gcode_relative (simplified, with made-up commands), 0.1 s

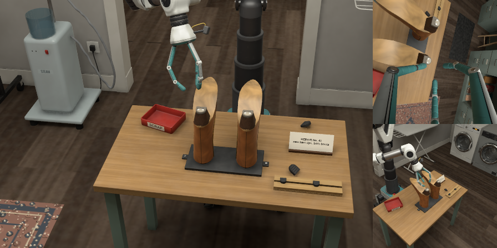R 700 -173 340, 36 22 -90, 90 -33 28, 52, tips 0 -33 200, 28 16 200, -28 16 200. Base. Camera 2132 41 1244, -80 -14 -59, -14 99 -4

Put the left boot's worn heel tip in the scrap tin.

G91 G1 X-0.7 Y3.0 Z-5.9 A-3.1 B4.1 C2.9 S51.4
